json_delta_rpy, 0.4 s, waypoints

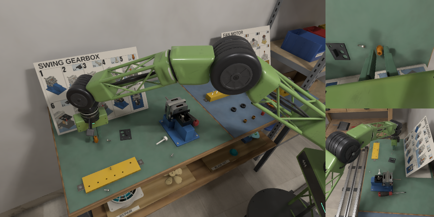R 1099 62 22, 0 0 -100, 79 62 0, 21. Base. Camera 794 536 680, 7 -74 -67, -98 -16 8

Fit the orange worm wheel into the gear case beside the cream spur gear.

{"arm": {"position": {"x": 0.0, "y": 0.0, "z": 0.1}, "grip": 0.00}}
